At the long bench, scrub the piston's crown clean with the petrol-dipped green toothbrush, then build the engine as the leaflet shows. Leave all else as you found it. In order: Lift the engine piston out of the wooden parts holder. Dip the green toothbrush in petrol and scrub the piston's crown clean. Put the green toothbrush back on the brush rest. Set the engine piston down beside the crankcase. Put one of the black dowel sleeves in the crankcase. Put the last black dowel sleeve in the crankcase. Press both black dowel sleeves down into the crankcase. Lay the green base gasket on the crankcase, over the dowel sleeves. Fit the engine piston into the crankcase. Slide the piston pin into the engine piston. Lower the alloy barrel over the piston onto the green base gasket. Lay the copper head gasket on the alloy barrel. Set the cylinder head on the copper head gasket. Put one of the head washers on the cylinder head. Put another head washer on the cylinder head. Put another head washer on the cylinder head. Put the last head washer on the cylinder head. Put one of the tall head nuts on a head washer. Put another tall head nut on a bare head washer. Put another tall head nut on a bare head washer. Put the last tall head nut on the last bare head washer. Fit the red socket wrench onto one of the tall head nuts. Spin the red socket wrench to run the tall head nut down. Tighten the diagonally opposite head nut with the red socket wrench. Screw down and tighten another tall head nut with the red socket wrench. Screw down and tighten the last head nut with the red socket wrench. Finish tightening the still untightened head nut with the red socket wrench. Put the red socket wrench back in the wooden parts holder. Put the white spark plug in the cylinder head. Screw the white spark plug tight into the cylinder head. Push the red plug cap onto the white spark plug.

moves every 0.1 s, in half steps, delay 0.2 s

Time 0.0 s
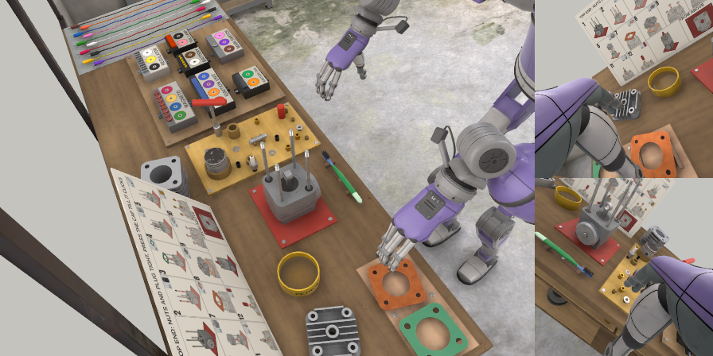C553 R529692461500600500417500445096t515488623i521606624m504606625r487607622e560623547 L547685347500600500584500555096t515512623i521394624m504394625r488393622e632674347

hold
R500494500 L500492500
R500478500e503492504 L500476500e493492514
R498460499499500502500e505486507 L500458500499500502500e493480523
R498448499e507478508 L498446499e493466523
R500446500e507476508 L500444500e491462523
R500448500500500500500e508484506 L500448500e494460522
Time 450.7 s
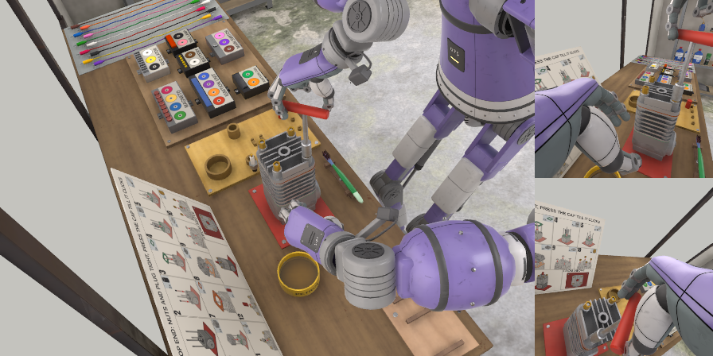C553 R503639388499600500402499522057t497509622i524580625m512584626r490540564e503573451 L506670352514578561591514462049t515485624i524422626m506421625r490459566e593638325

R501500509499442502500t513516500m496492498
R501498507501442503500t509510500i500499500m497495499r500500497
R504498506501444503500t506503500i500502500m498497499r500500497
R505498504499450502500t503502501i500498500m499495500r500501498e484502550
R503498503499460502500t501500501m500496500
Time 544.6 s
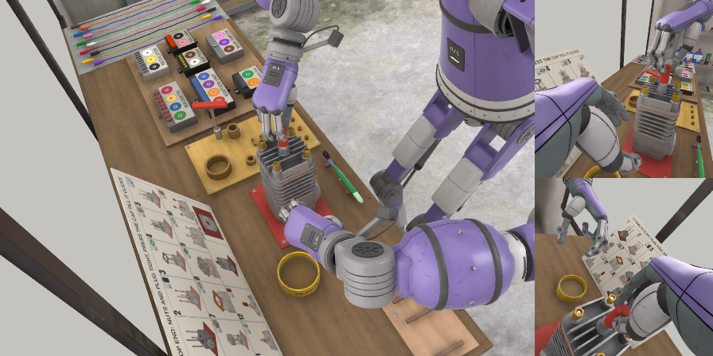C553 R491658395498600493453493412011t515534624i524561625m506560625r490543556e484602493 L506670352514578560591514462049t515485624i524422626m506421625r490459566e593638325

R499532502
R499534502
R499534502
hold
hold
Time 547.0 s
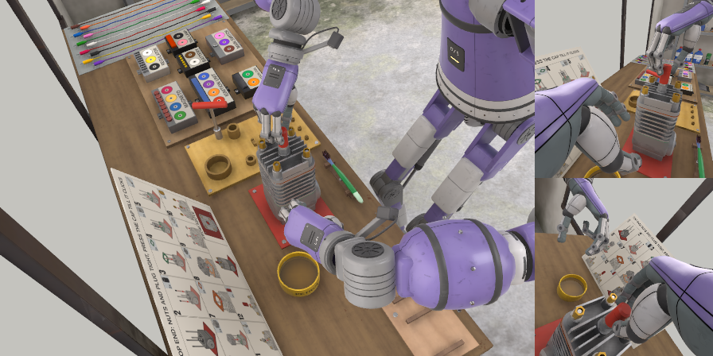C553 R492659395498600493453493412026t514527624i523569626m506567625r490542558e484602493 L506670352514578561591514462049t515485624i524422626m506421625r490459566e593638325

Rt501487500i501511500r500499505
Ri500504500
Rr500500502
hold
Rr500500501
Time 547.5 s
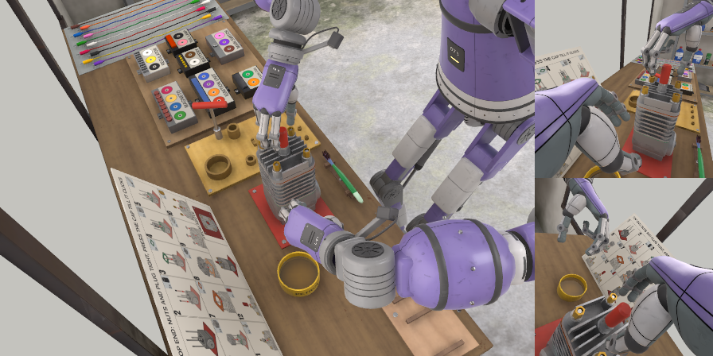C553 R491659395498600493453493412060t515509624i523584626m506584625r490540566e484602493 L506670352514578561591514462049t515485624i524422626m506421625r490459566e593638325

hold
R500498500
R500484500
R500466500e504476500
R500454500e506468500
R498450506e508468508
R484454528
R471462555
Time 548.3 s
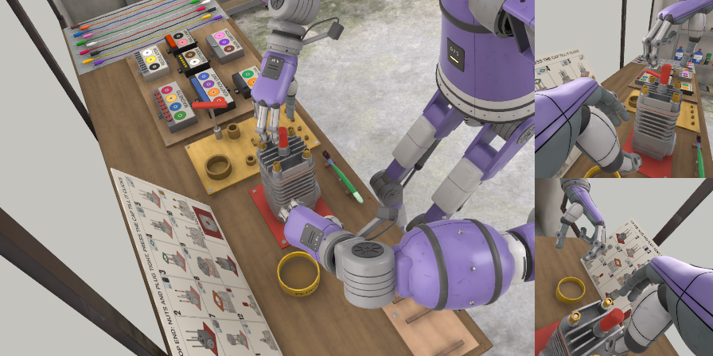C553 R492651395498600493453493412060t515509624i523584626m506584625r490540566e485596494 L506670352514578561591514462049t515485624i524422626m506421625r490459566e593638325

R457474584
R449486602
R447492602e538516607
R454496591
R466498566
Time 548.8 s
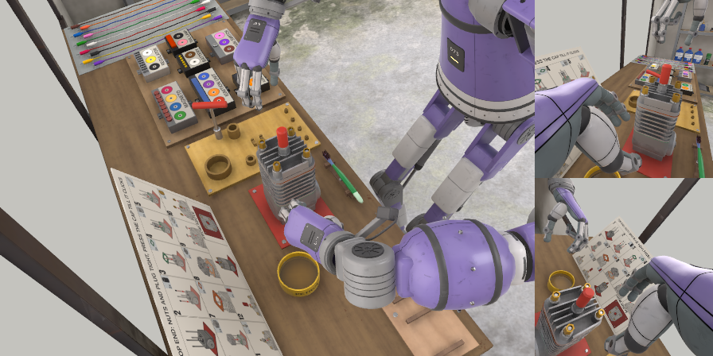C553 R481644415498600493453493412060t515509624i523584626m506584625r490540566e492598518 L506670352514578561591514462049t515485624i524422626m506421625r490459566e593638325

R479500541
R490500520
hold
R500500500
hold
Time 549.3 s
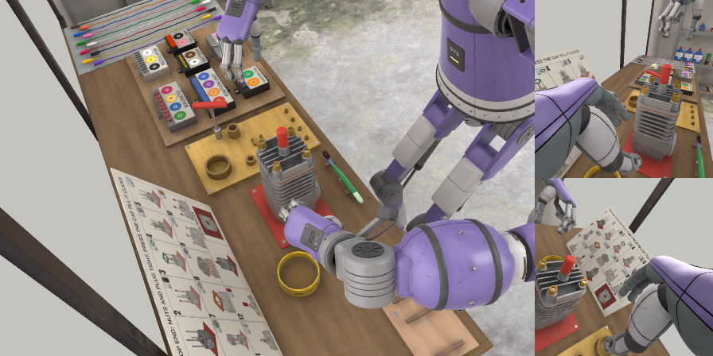C553 R475643428498600493453493412060t515509624i523584626m506584625r490540566e497601527 L506670352514578561591514462049t515485624i524422626m506421625r490459566e593638325

hold
hold
hold
hold
hold
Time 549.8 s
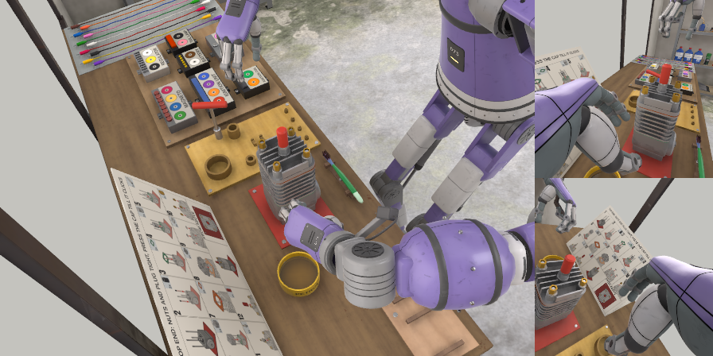C553 R475643428498600493453493412060t515509624i523584626m506584625r490540566e497601527 L506670352514578561591513462049t515485624i524422626m506421625r490459566e593638325

hold
hold
hold
hold
hold
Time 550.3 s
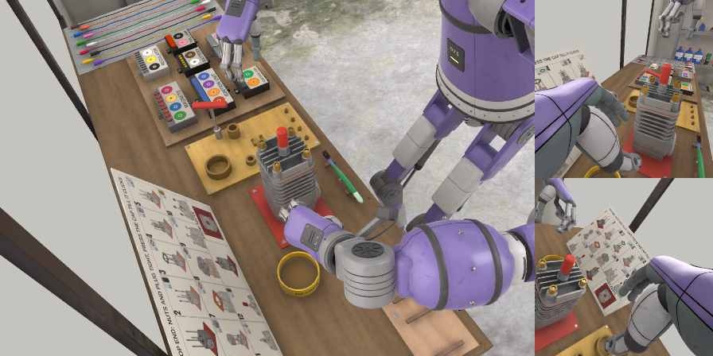C553 R475643428498600493453493412060t515509624i523584626m506584625r490540566e497601527 L506670352514578561591514462049t515485624i524422626m506421625r490459566e593638325

done
